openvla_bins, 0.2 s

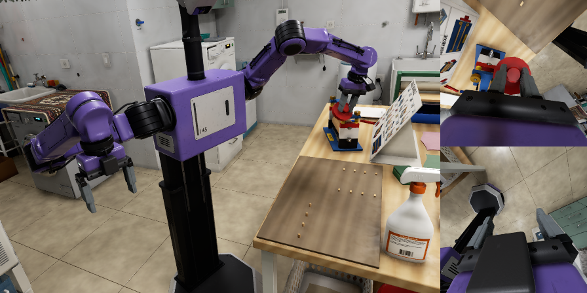R -258 119 735, 8 91 42, -72 34 -60, 94. L 516 -157 1261, -9 82 56, -99 -4 -10, 31. Base. Camera 661, -9 -91 -42

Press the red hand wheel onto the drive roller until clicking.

128 128 128 128 128 128 255 137 131 128 156 137 134 50 128 128 128
